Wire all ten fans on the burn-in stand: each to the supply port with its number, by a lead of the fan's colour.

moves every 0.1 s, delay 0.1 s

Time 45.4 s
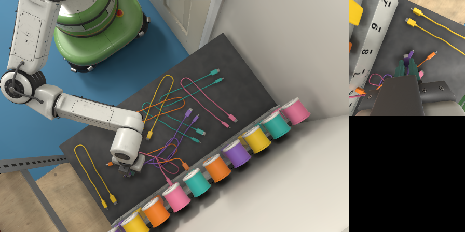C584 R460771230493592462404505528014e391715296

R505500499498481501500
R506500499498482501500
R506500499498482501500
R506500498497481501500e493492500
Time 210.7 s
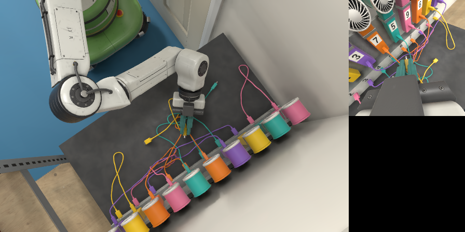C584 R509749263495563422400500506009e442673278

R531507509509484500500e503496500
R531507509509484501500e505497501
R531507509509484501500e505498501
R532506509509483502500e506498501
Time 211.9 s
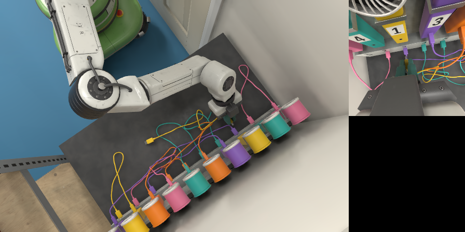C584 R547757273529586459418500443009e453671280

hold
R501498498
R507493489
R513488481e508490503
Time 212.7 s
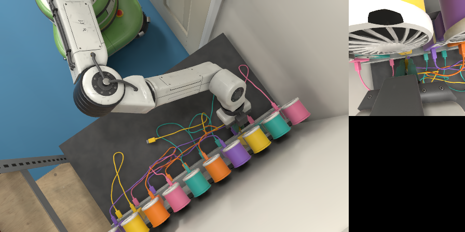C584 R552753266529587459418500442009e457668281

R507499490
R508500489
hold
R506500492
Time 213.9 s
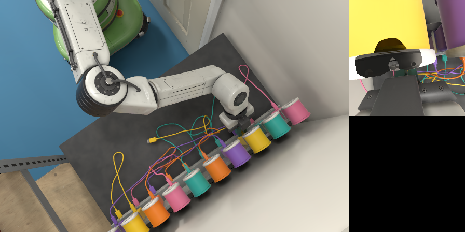C584 R554753263529586459418500442009e458668282

R498499503501500501511
hold
hold
R498499503500500500500
hold
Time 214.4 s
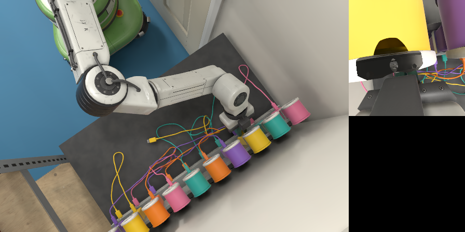C584 R554753263529586459418500442009e458668282

hold
hold
hold
hold
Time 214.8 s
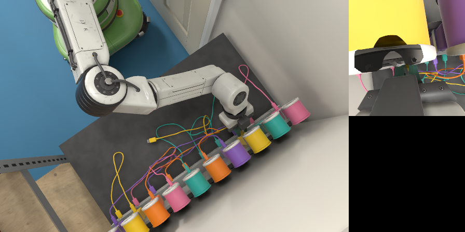C584 R554753264529586459419500442019e458668282

hold
R498494504500499500500
R494482511500497500500
R492479514500492500500
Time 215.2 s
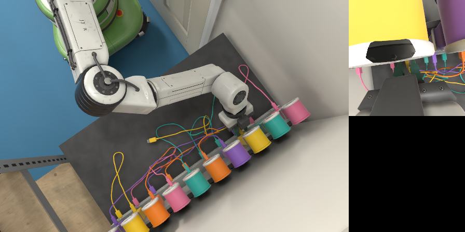C584 R553752264529586459419500442020e457668282

R494489513500486500500e486485498
R496498511500482500500e488492498
R497500511500481500500
R497501511501481500500
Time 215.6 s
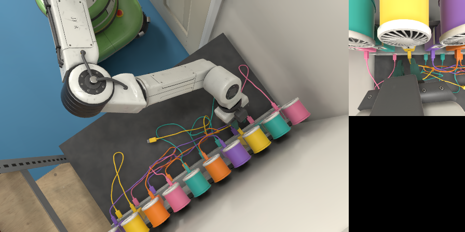C584 R551747270536586465431500428020e451662281

R498501511500481500500
R497501511500481500500
R497502511500481500500e493492500
R497504511500481500500
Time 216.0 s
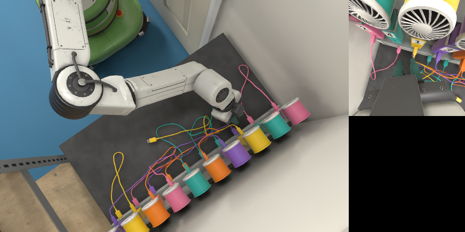C584 R550747275545586477454500411020e446661280

R497506511500481500500
R496507512501481500500
R496507511500481500500
R497507511500481500500e499498500
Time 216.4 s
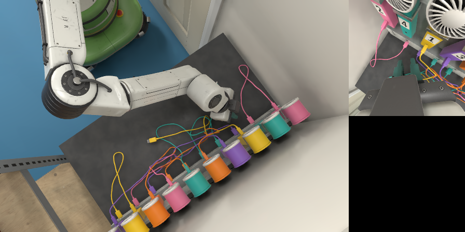C584 R548750280550586491481500402020e444658280

R497507512500481501500e500500500
R496507512500481500500e498504499
R496507512500481500500e502502500
R495507511500481500500e507496502
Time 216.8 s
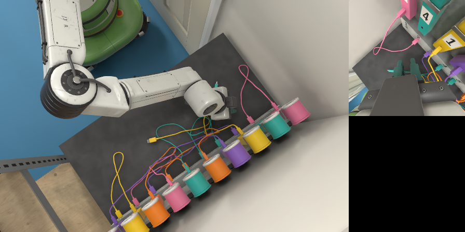C584 R547753284550586505510500400020e443658280

R496507511500481500500e506500501
R495507511500481500500
R495508512500481500500
R495508511500481501500
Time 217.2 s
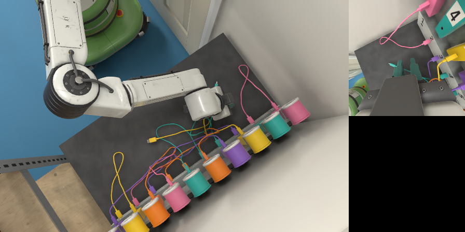C584 R545756289547586519537500407020e444659280

R495507511500480501500
R495507511500480500500
R495507511500481500500e503519499
R495508511499481500500e506515500
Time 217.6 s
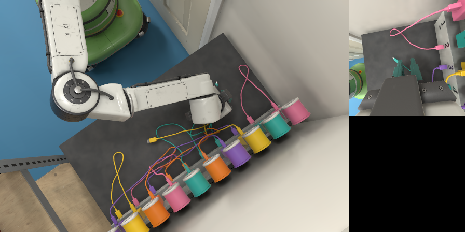C584 R543759294539586532562500421020e443669278

R495508511499481500500e506515500
R494507511500481500500e506515501
R494507510500481500500e509515502
R495510510500481500500e509514502
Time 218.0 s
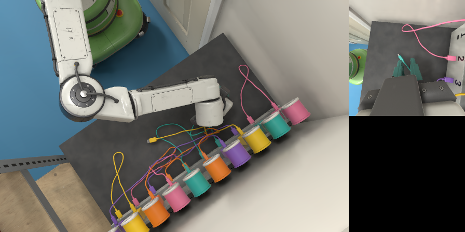C584 R540763299529587541581500442020e445676278

R495514510500481500500e511515503
R495520509500483500500e512519504
R496526507500488500500e512520505
R497526505500493500500e509518504
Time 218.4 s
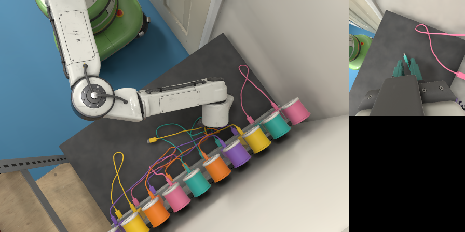C584 R538769303517586547594500466020e450683280

R499513502500497500500
hold
hold
hold
hold
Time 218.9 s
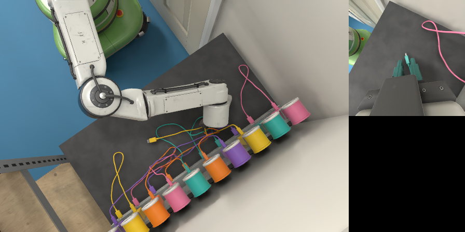C584 R538776304514586549596500473020e452688281

hold
R500499499
hold
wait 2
R501506503500498500500
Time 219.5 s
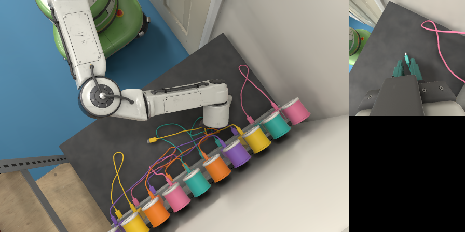C584 R538776304514586549596500473020e452688281

R501513505500496500500
R501517506500496500500
R501515505500496500500
R501509503
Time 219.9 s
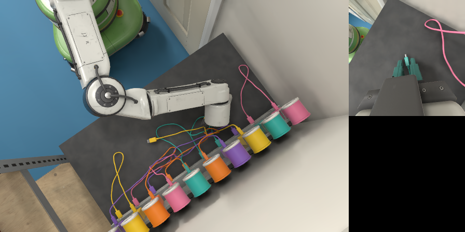C584 R538781306511586549597500477020e454691282

hold
hold
R500499500499500500479
hold
R500500501500500500500
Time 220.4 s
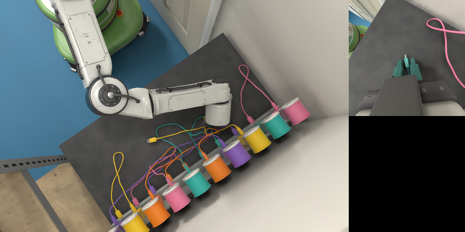C584 R538783306511587549598500479020e455693283

R500500501
hold
hold
R499497500
